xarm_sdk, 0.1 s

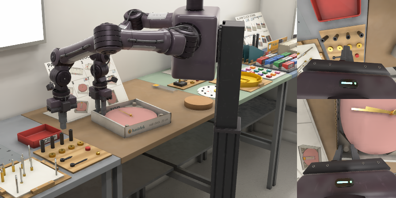R 483 -36 45, 0 0 -100, -87 50 0, 25. L 543 283 102, 0 0 -100, -68 -73 0, 0. Base. Camera -104 1829 802, 18 -93 -33, -98 -19 1
right.set_servo_cartesian([482.7, -36.2, 44.5, 179.8, 0.0, -119.8])
right.set_gripper_position(196)
left.set_servo_cartesian([542.7, 283.4, 101.6, -180.0, 0.0, -42.7])
left.set_gripper_position(0)
base.move(0.0, 0.0, 0.0)

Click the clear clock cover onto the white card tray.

right.set_servo_cartesian([483.1, -36.4, 58.8, 179.8, 0.0, -119.8])
left.set_servo_cartesian([542.6, 283.5, 101.8, -180.0, -0.1, -42.7])
